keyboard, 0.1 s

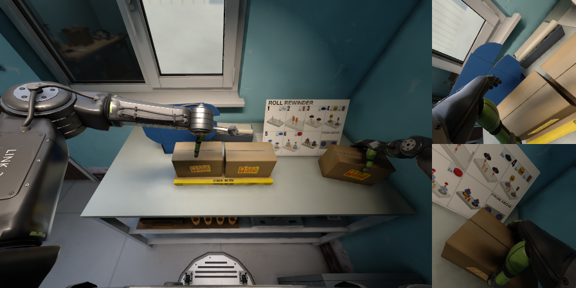R 642 514 407, 5 100 4, 21 -5 98, 96, tips 16 -15 121, 21 109 122, 4 104 125, -13 104 121, -28 104 102. L -76 420 418, -26 97 3, -1 3 -100, 96, tips 15 23 117, 21 -116 117, 4 -118 119, -13 -117 115, -28 -112 96. Base. Head 0 46. Camera 631, 0 72 70, 100 0 0

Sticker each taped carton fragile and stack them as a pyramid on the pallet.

R> x5
